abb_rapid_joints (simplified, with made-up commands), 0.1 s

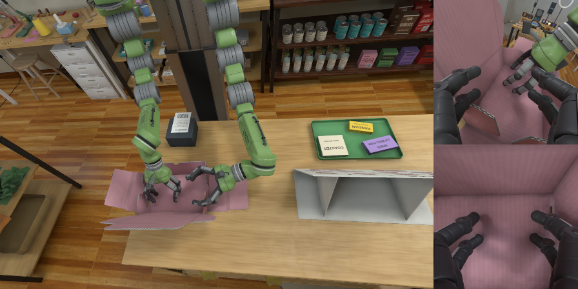R joints -17 13 51 44 27 -103 136, 662 -43 25, 40 2 -91, 4 -100 0, 70, tips 18 -43 146, 18 43 146, -18 44 146, -18 -42 146. L joints 14 27 30 38 110 -109 55, 669 94 111, 26 -93 -25, -92 -32 24, 69, tips 18 43 147, 18 -42 147, -18 -46 146, -18 42 147. Torso joints 648. Base. Camera 956 289 829, -54 -15 -83, -5 99 -14
T_ROB_R: MoveAbsJ [-17.2,13.4,51.0,44.2,26.5,-103.5,136.5], v10, fine, tool0;
T_ROB_R: g_MoveTo 69.9;
T_ROB_R: Set_thumb [18.2,-43.2,146.5];
T_ROB_R: Set_index [18.4,42.8,146.4];
T_ROB_R: Set_middle [-18.4,43.6,146.3];
T_ROB_R: Set_ring [-18.4,-42.5,146.3];
T_ROB_L: MoveAbsJ [13.9,26.8,29.9,38.2,110.3,-109.0,54.8], v10, fine, tool0;
T_ROB_L: g_MoveTo 68.7;
T_ROB_L: Set_thumb [18.3,42.5,146.9];
T_ROB_L: Set_index [18.4,-42.2,146.8];
T_ROB_L: Set_middle [-18.4,-45.6,146.0];
T_ROB_L: Set_ring [-18.4,42.1,146.6];
Set_torso [647.7];
Set_base [0.0,0.0,0.0];

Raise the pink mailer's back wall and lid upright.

T_ROB_R: MoveAbsJ [-17.2,11.6,48.8,45.7,24.0,-98.3,134.5], v200, fine, tool0;
T_ROB_R: g_MoveTo 70.4;
T_ROB_R: Set_thumb [18.2,-43.3,146.5];
T_ROB_R: Set_index [18.4,42.4,146.2];
T_ROB_R: Set_middle [-18.4,42.6,148.3];
T_ROB_R: Set_ring [-18.4,-49.8,147.6];
T_ROB_L: MoveAbsJ [14.2,26.8,29.5,37.4,112.6,-112.3,54.2], v100, fine, tool0;
T_ROB_L: g_MoveTo 77.7;
T_ROB_L: Set_thumb [18.3,48.5,146.9];
T_ROB_L: Set_index [18.4,-48.2,146.8];
T_ROB_L: Set_middle [-18.4,-48.6,147.0];
T_ROB_L: Set_ring [-18.4,48.1,146.6];
Set_torso [646.2];
Set_base [0.0,-0.1,0.0];
